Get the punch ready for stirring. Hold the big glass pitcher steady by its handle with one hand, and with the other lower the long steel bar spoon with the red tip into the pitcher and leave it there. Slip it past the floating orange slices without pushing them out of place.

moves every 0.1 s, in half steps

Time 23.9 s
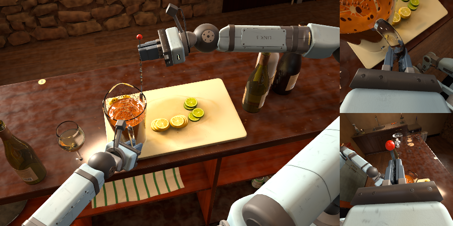C551 R478641415402511481481499598004e623642420 L470716391542557571586501448016e406674269

R505556502
R504554498
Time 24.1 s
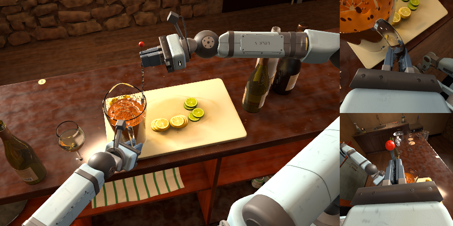C551 R478647415403511480480499598004e623648422 L470716391542557571586501448016e406674270

R502550499
R500544500
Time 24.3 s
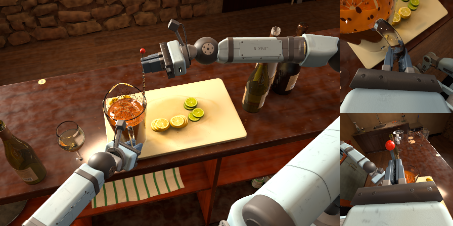C551 R479653415403511480480499598004e624652423 L470716391542557571586501448016e406674270

R498540501
R498538501
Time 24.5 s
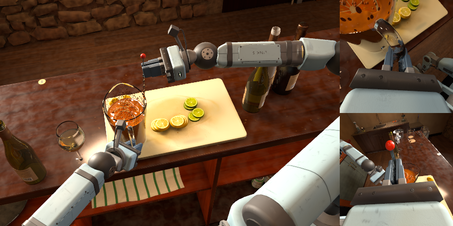C551 R478657415403510480480499598004e624655424 L470716391542557571586501449016e406674270

R498538501
R499538503
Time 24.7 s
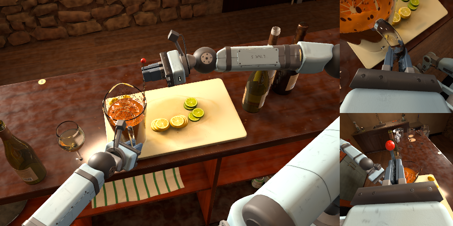C551 R478661415403510480480499598004e623659424 L470716391542557571586501449016e406675270

R499540503
R498544501501500502500
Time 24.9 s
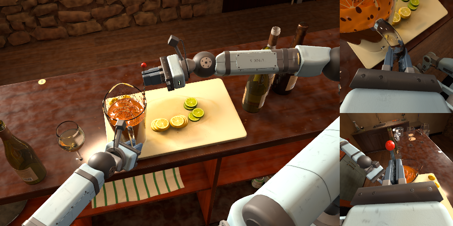C551 R478665415403510480480499598004e623662425 L470716391542557571586501449016e406675270

R498548501
R498550501500500504500
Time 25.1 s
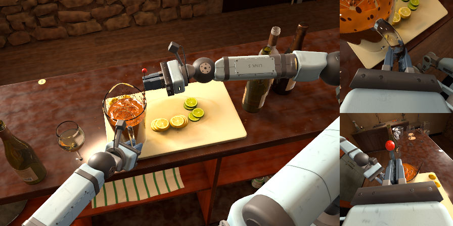C551 R478671415402509480480498598004e623667426 L470716391542557571586501448016e406674270

R497552499500500504500
R498552501501500506500
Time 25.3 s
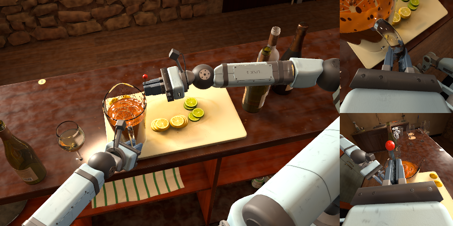C551 R478677415402507480480498598004e623674426 L470716391542557571586501449016e406674270

R498548501501500506500
R498544501500500504500
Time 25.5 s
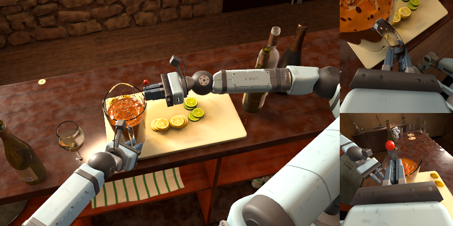C551 R477682415402504480480497598004e623683426 L470716391542557571586502449016e406675270

R498536501499500503500
R498530501499500503500
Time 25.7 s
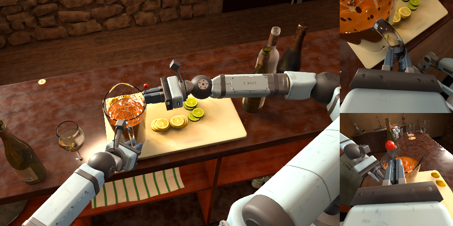C551 R477686415402503480480497598004e622688425 L470716391542557571586502449016e406675270

R500524500499500503500
R500524500501500502500
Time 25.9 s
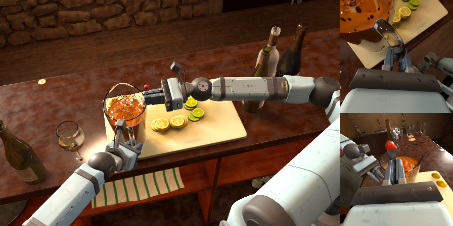C551 R477686415402499480480497598004e622693425 L470716391542557571586502449016e406675270

R498530501
R496532500500498496500
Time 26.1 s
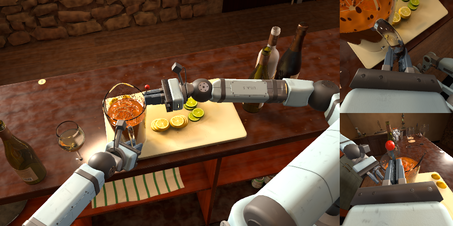C551 R477686415402497480481496598004e622696424 L470716391541557571586502449016e406675270

R496532500
hold
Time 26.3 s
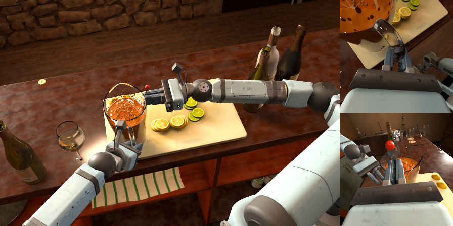C551 R477686415402497480480496598004e622697424 L470716391541557571586502449016e406675270

hold
hold
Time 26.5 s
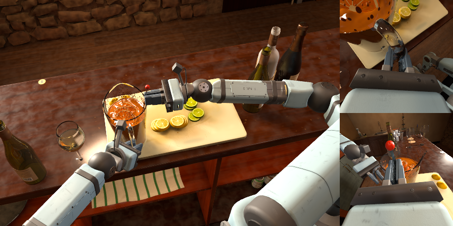C551 R477686415402497480480496598004e622697424 L470716391541557571586502449016e406675270

hold
hold
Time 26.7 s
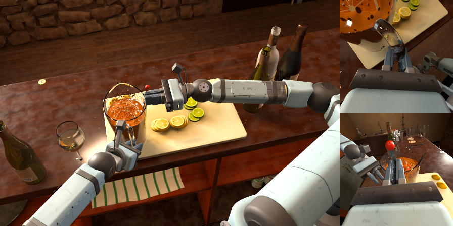C551 R477686415402497480480496598004e622697424 L470716391541557571586502449016e406675270

hold
hold
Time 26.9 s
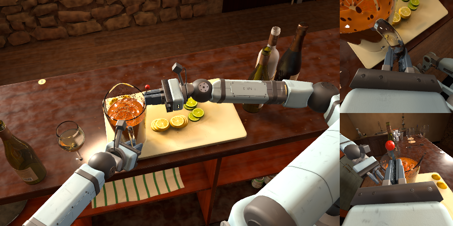C551 R477686415402497480480496598004e622697424 L470716391541557571586502449016e406675270

hold
hold
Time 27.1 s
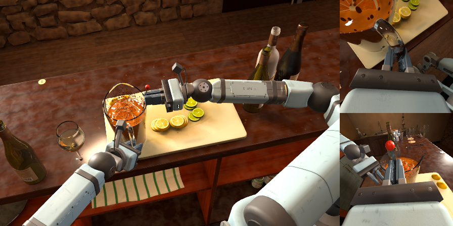C551 R477686415402497480480496598004e622697424 L470716391541557571586502449016e406675270

hold
hold
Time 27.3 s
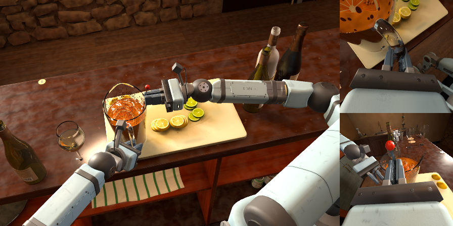C551 R477686415402497480480496598004e622697424 L470716391541557571586502449016e406675270

hold
hold
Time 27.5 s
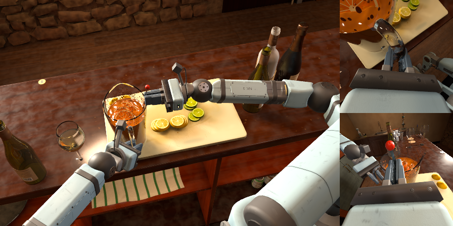C551 R477686415402497480480496598004e622697424 L470716391541557571586502449016e406675270

hold
hold
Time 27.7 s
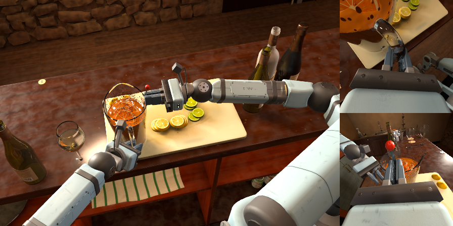C551 R477686415402497480480496598004e622697424 L470716391541557571586502449016e406675270

hold
hold
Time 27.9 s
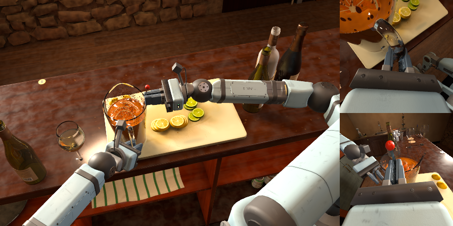C551 R477686415402497480480496598004e622697424 L470716391541557571586502449016e406675270

hold
hold
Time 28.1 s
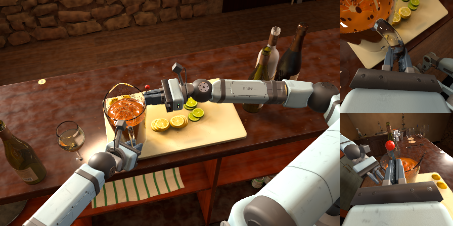C551 R477686415402497480480496598004e622697424 L470716391541557571586502449016e406675270

hold
hold
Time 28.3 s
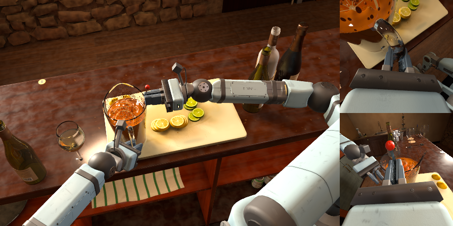C551 R477686415402497480480496598004e622697424 L470716391541557571586502449016e406675270

hold
hold
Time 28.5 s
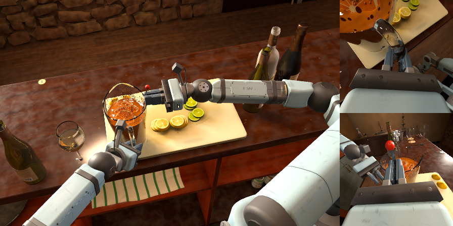C551 R477686415402497480480496598004e622697424 L470716391541557571586502449016e406675270

hold
hold
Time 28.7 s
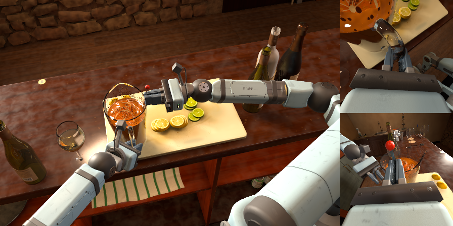C551 R477686415402497480480496598004e622697424 L470716391541557571586502449016e406675270

hold
hold
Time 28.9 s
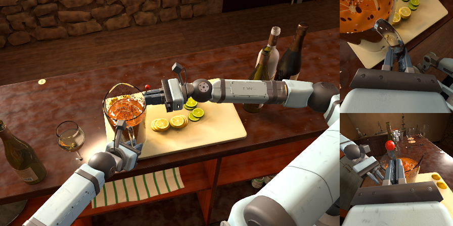C551 R477686415402497480480496598004e622697424 L470716391541557571586502449016e406675270

hold
hold
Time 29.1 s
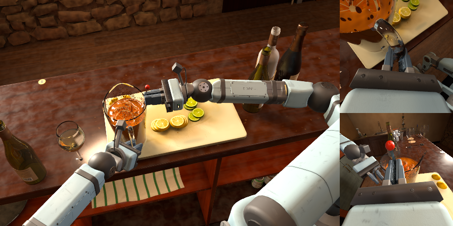C551 R477686415402497480480496598004e622697424 L470716391541557571586502449016e406675270

hold
hold
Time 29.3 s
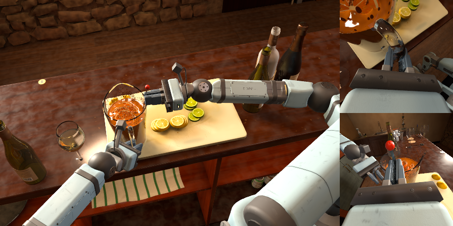C551 R477686415402497480480496598004e622697424 L470716391541557571586502449016e406675270

hold
hold
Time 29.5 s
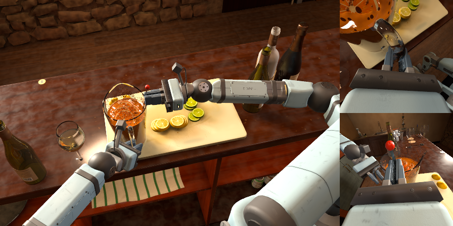C551 R477686415402497480480496598004e622697424 L470716391541557571586502449016e406675270

hold
hold
